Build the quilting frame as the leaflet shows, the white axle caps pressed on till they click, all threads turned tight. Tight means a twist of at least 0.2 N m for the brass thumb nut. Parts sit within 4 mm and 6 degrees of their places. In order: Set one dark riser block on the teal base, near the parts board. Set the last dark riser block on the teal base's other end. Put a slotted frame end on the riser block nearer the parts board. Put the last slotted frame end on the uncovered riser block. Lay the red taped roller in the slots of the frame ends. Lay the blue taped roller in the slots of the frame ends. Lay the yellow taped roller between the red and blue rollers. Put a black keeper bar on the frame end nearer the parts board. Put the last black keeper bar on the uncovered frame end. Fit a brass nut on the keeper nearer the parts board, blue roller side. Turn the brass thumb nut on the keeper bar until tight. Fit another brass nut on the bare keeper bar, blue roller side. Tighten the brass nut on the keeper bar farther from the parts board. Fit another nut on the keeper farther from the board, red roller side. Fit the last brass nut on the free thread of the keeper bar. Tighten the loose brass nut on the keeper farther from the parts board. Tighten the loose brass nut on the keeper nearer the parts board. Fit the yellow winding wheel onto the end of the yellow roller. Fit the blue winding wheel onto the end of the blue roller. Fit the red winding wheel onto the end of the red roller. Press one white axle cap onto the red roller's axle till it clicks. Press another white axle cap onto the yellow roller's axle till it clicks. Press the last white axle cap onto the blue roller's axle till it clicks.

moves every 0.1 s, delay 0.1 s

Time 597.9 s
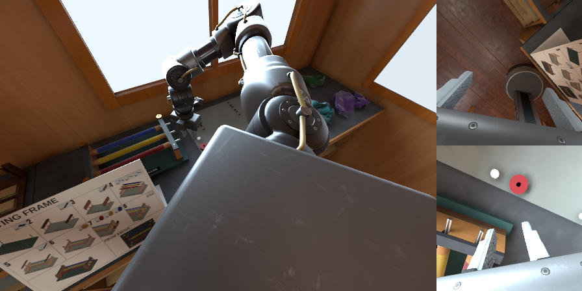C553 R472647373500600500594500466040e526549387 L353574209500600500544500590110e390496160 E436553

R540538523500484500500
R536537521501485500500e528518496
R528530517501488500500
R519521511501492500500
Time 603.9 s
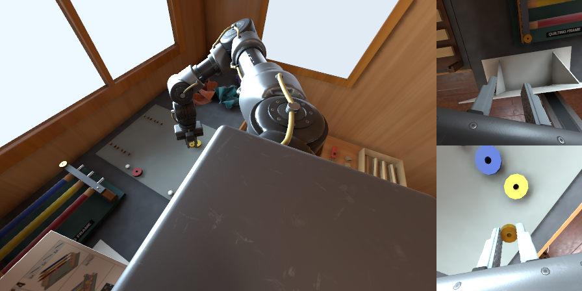C553 R467656367500600500596500528023e514554386 L352593218500600500580500560039e383505168 E436553

R458488467499480500500 L499531514501520500500e489522512
R458488468500480500500 L498531514501520500500e489525511
R459488468500480500500 L498531514500521500500
R458489468500480500500 L498532513500521500500e491524515
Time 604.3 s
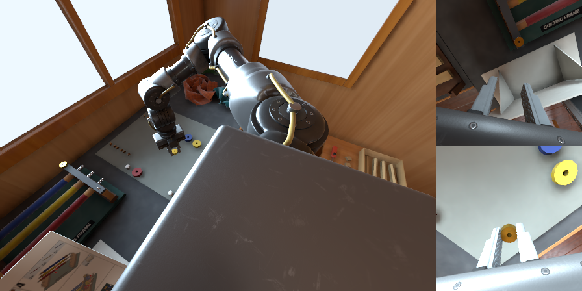C553 R450652354500600500585500553023e495552382 L351606224500600500594500535039e379514173 E436553

R458489468500480500500 L498531513500521500500e492524513
R458490468500480501500 L499532514501521500500e492526514
R459490468500480501500 L498532514500520501500e495521517
R459490468500480500500 L499533514500520501500e495524517
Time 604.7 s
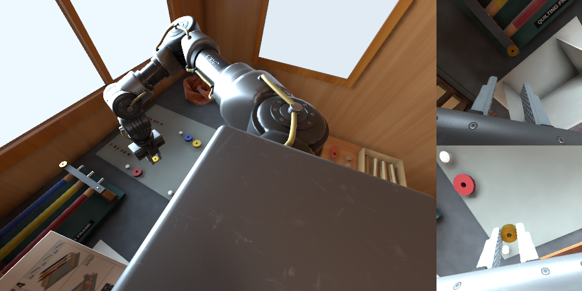C553 R433648342500600500567500575023e476550374 L351619230501600500600499506039e376524179 E436553

R459490468500480500500 L499533514500520500500e496526517
R458490468500480500500 L499534514501520500500e497525517
R458491468500480501500 L498530512501517500500e498522514
R458491468500480501500 L499523509500513500500e499518512
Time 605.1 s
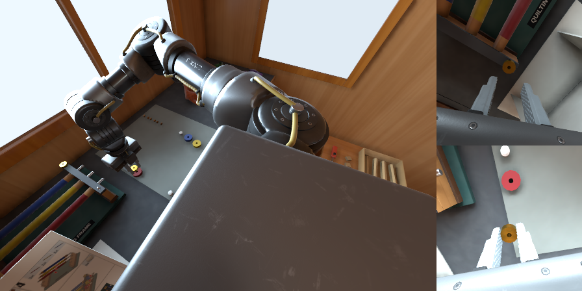C553 R417644329500600500544500590023e460547362 L350632235500600500598500479039e374533186 E436553

R459493468500481500500 L500513504500507500500e499512505
R461495470500481500500 L501504501500503501500e499506500
R469497476500485501500 Le500500499
R478499483500489501500
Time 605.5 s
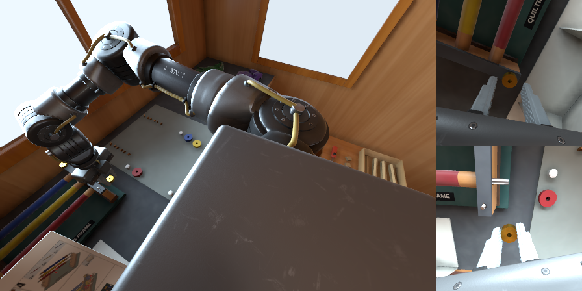C553 R400641316501600500518500598023e446545346 L350639238500600500594500467039e374539189 E436553

R489500492
hold
R500500500500500500500
L500500500
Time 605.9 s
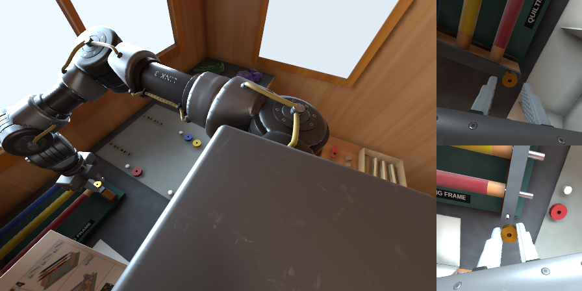C553 R394640312500600500508500600023e442545340 L350638238500600500594500467039e374538189 E436553

hold
R498500500 L500503499
R495502500 L501507500
R492504501 L501511501
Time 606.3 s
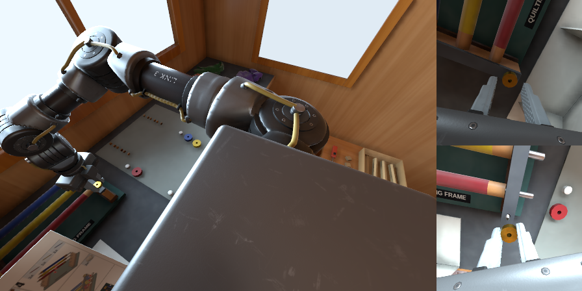C553 R394640312500600500508500600023e442545340 L350638238500600500594500467039e374538189 E436553

R491504500 L500514501
R493503501 L500514500
R497501500 L500512500
R500501500 L501508500
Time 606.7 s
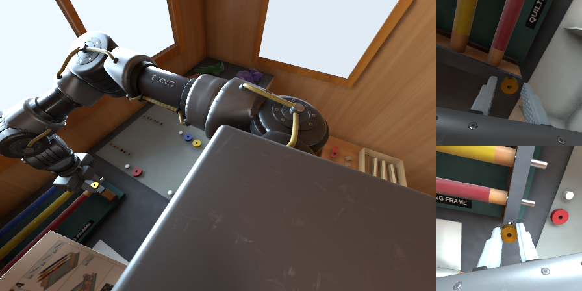C553 R391642312500600500508500600023e440546337 L350644238500600500594500467039e374543190 E436553

R501503500 L501504500
R501505500
R500506500
R500505499
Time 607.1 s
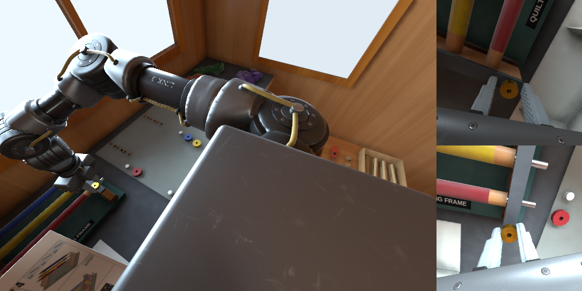C553 R391643312500600500508500600023e440547337 L350645238500600500594500467039e373544190 E436553

hold
hold
hold
L501500500500500500461
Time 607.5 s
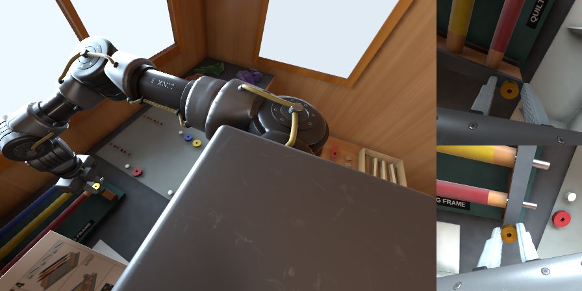C553 R391644312500600500508500600023e440548337 L350645238500600500594500467039e373544190 E436553

hold
hold
hold
hold
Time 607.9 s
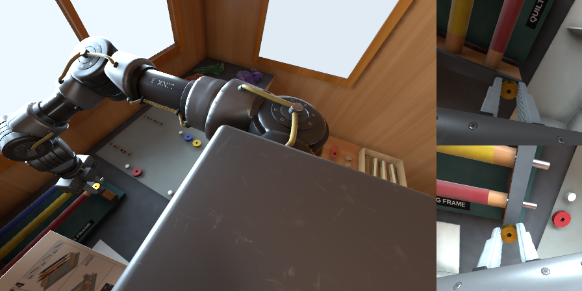C553 R391644312500600500508500600023e440548337 L350645238500600500594500467023e373544190 E436553

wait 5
R500502499
R500504499
hold
R500502499500503500500 L500499499500504500500
R500502499500522500500 L500499500500523499500e500499501
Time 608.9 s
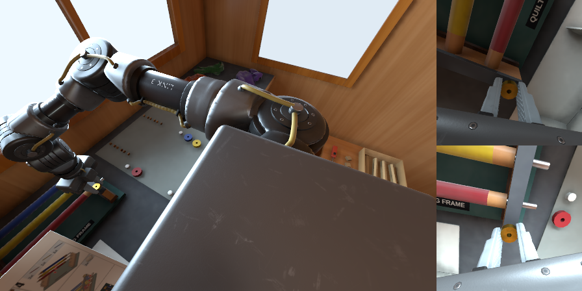C553 R391645312500600500508500600023e440548336 L350646238500600500594500467023e373544191 E436553

R500502499500544500500 L500499500500544499500e499502498
R500502499500557500500 L500499500500557500500
R500502499500560500500e501509502 L499499500500559500500e499500499
R500502499500560500500e502504500 L499499500500559499500
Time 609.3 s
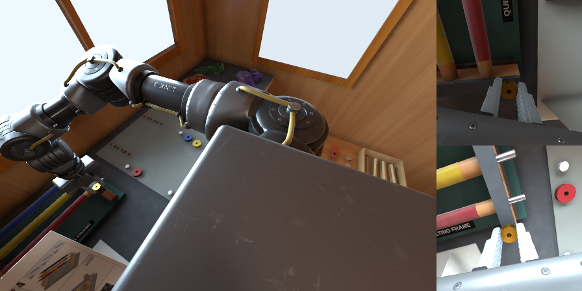C553 R391645312500600500561500579023e440552337 L350646238500600500560500420023e373544190 E436553

R500502499500561500500e500500500 L499499500500560499500e499500500
R500502499500560501500e501502501 L499499500500560500500e500500499
R500502499500560501500e500501501 L499499500500559500500e500502499
R500502499500561501500e500501501 L499499501500559500500e500499501
